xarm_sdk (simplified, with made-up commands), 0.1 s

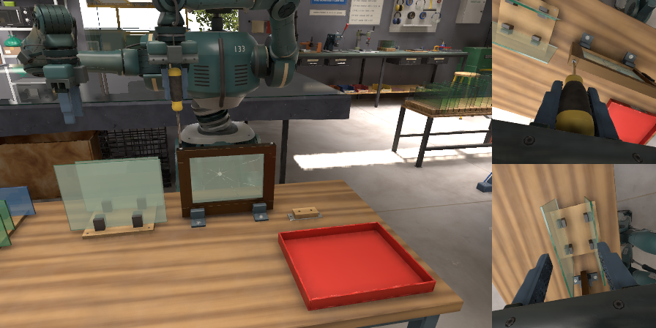R 373 -386 1072, 0 0 -100, -100 1 0, 57. L 390 -140 1119, 0 0 -100, -15 99 0, 29. Base. Camera 1179 -109 1279, -90 16 -41, 18 98 1
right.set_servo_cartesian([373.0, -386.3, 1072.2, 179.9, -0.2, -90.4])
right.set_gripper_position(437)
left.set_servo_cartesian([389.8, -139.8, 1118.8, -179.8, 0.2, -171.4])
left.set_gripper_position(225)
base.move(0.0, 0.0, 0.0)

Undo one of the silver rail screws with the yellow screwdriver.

right.set_servo_cartesian([373.2, -386.4, 1072.2, 179.9, -0.2, -90.4])
left.set_servo_cartesian([388.5, -139.9, 1120.3, -179.6, -0.2, -148.8])
left.set_gripper_position(9)
base.move(-0.1, 0.0, 0.0)
